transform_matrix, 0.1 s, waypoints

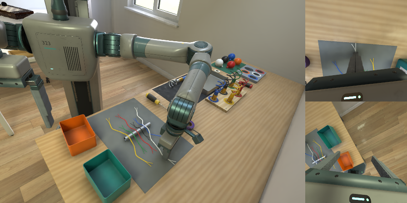R 602 39 263, 0 0 -100, 0 -100 0, 128. L 562 469 12, 0 0 -100, 76 -65 0, 0. Camera 903 290 581, -76 19 -62, 13 98 13
right matrix: 1.000 0.000 -0.002 0.602 0.000 -1.000 -0.002 0.039 -0.002 0.002 -1.000 0.263; gripper: 0.128
left matrix: 0.654 0.757 0.000 0.562 0.757 -0.654 0.002 0.469 0.002 -0.002 -1.000 0.012; gripper: 0.000

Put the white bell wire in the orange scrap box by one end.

right matrix: 1.000 0.000 -0.001 0.602 0.000 -1.000 -0.001 0.039 -0.001 0.001 -1.000 0.263
left matrix: 0.649 0.761 0.004 0.562 0.761 -0.649 -0.004 0.469 0.000 0.006 -1.000 0.011
